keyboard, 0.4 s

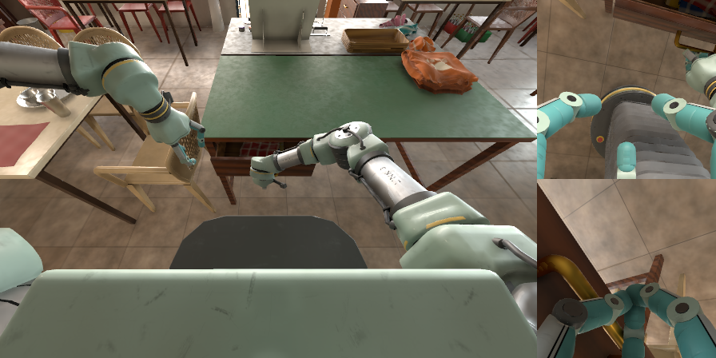R -19 706 432, 0 93 37, -85 19 -49, 0, tips 0 -2 145, 8 3 147, 0 9 145. L -227 403 348, 9 99 14, 73 -16 67, 50, tips 0 33 147, 28 -17 146, -29 -17 147. Base. Head 0 58. Camera 1388, 0 85 53, 100 0 0

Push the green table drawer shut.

R> w28 i1 z47
